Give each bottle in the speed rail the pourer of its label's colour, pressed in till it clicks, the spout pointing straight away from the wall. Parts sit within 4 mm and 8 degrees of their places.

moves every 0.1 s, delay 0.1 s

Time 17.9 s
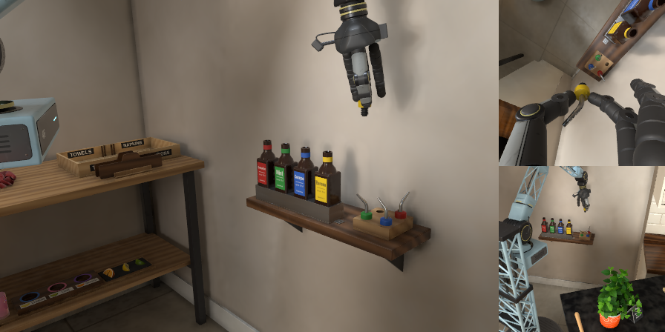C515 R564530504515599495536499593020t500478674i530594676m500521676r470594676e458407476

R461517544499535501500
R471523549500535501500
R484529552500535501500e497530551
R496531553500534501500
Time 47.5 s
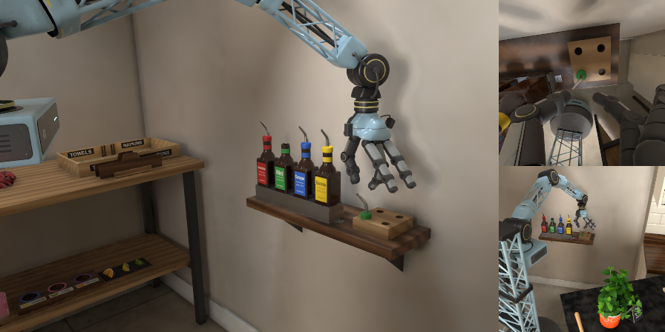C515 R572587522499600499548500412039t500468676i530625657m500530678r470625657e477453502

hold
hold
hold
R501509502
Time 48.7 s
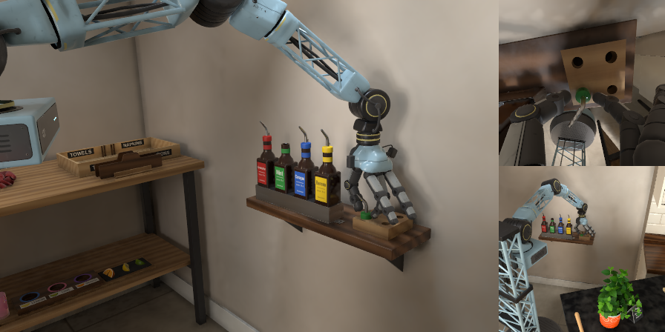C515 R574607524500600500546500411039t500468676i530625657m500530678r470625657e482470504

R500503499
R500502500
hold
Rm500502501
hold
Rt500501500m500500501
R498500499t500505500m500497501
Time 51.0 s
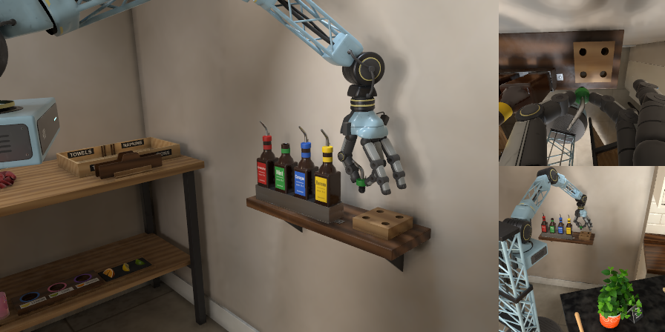C515 R569582522501600501561500421021t500477674i530598675m500522677r470599675e475450502

R466448500499475501500
R463450510499478501500
R462452518500482501500r500498500
R462457527500488501500
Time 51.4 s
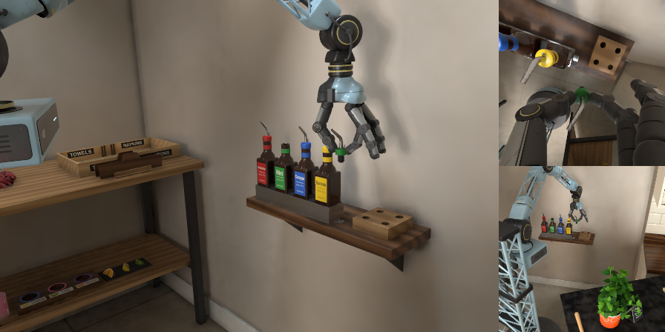C515 R554561523501600501584499446021t500477674i530594676m500522677r470598675e464427498

R463462534499493501500r500497501
R464469542
R466474547499500501500
R468480551500499501500
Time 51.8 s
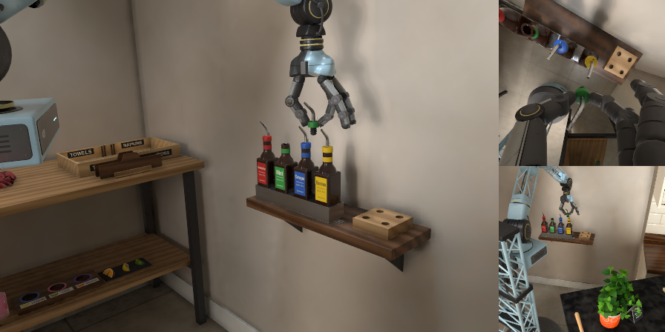C515 R538546538501600500589499454021t500477674i530594676m500522677r470595676e450413500

R471486554500496501500
R476497557500489501500
R482507559500482500500
R490519554500477500500
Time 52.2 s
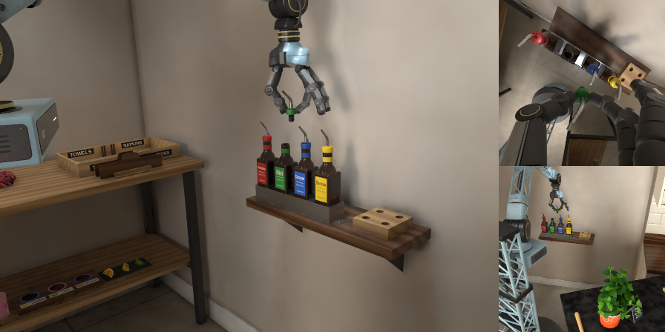C515 R527541561500600500593500463021t500477674i530594676m500522677r470595676e441413507

R497525546500475500500
R501525531501481500500
R502521517501488500500
R501512506
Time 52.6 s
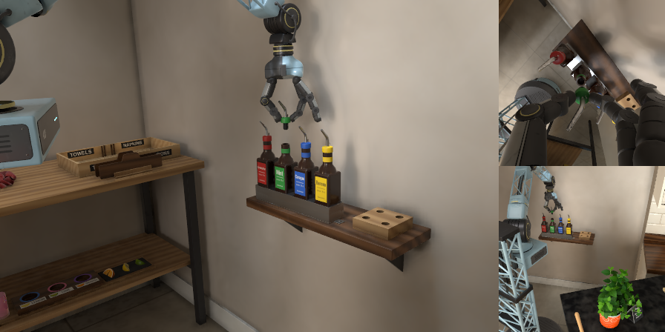C515 R525551578500600499600500492021t500477674i530594676m500522677r470595676e445423516

hold
R500500499501500500500
R500500499
R500501499
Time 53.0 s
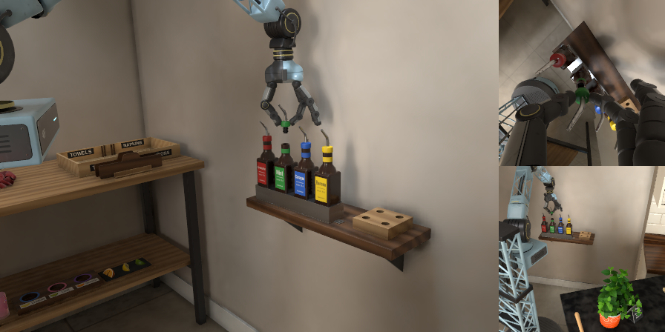C515 R525553579500600500600500495021t500477674i530594676m500522677r470594676e446426517

R500508498
R499516497
R498519497
R499518498500501499500
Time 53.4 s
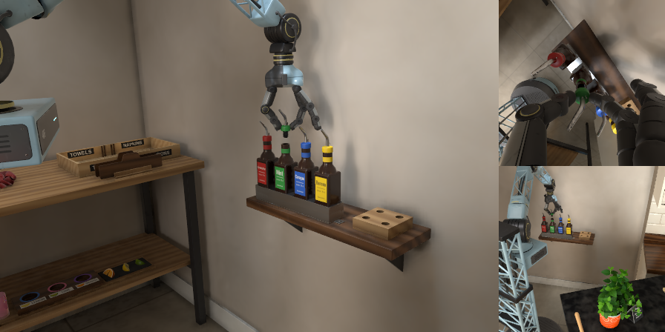C515 R525558578500600500600500495021t500477674i530594676m500522677r470594676e447427517

R499515499
R499514499
R500513500
R500513500
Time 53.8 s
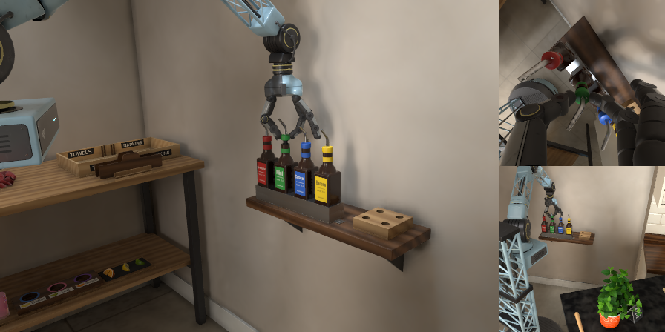C515 R525564577501600500600499495021t500477674i530594676m500522677r470594676e448429518

R500511500
R500511500
R500513500
R501517500
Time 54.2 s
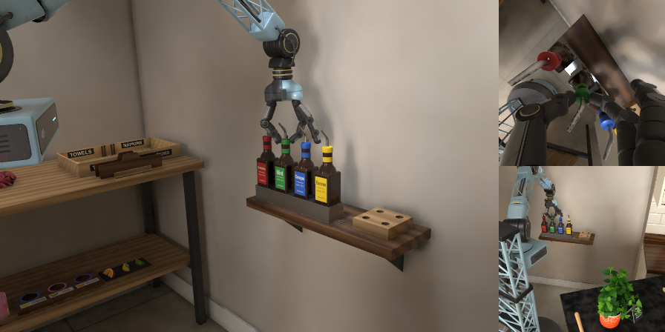C515 R525567577501600500600499495021t500478674i530594676m500522676r470594676e449431519

hold
hold
R500507500
R500498500
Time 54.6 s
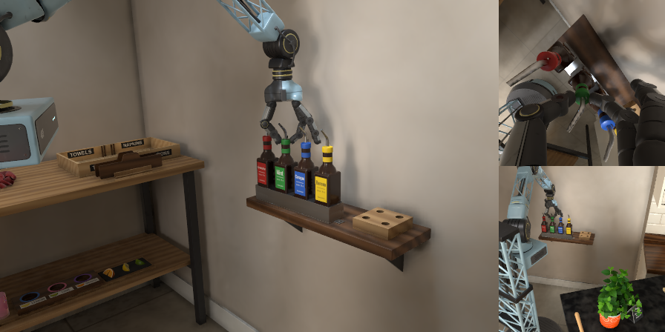C515 R525567577502600501600498495021t500478673i530594676m500522676r470594676e449432519

R500496500
R500496500
hold
hold
